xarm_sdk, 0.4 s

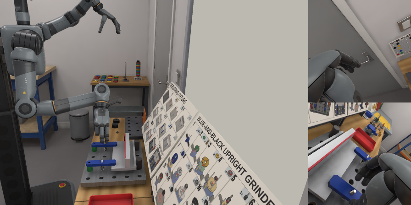R 354 -475 919, -3 -2 -100, -26 -97 3, 38, tips 17 19 123, 26 74 124, 6 74 124, -13 40 66. L 512 33 1384, 0 0 -100, -100 0 0, 96, tips 17 13 122, 29 -106 123, 6 -107 125, -18 -107 121. Base. Camera 159 -1385 1412, 41 85 -32, 91 -42 4
right.set_servo_cartesian([353.7, -475.2, 918.8, 178.5, 1.2, -15.1])
right.set_gripper_position(333)
right.move_thumb(16.6, 19.5, 123.0)
right.move_index(26.0, 73.6, 124.4)
right.move_middle(5.6, 73.7, 124.5)
right.move_ring(-13.1, 39.9, 65.8)
left.set_servo_cartesian([511.8, 32.5, 1384.1, 180.0, 0.0, -90.1])
left.set_gripper_position(850)
left.move_thumb(16.9, 12.7, 121.9)
left.move_index(29.1, -106.0, 123.5)
left.move_middle(5.6, -106.9, 124.6)
left.move_ring(-18.0, -107.0, 121.0)
base.move(0.0, 0.0, 0.0)

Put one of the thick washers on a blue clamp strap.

right.set_servo_cartesian([353.7, -474.8, 918.7, 178.5, 1.2, -15.1])
right.set_gripper_position(519)
right.move_thumb(16.5, -7.9, 123.1)
right.move_index(28.3, 100.3, 124.7)
right.move_middle(5.6, 44.3, 86.0)
right.move_ring(-13.3, 40.0, 66.0)
left.set_servo_cartesian([511.7, 33.1, 1384.1, 180.1, 0.0, -90.0])
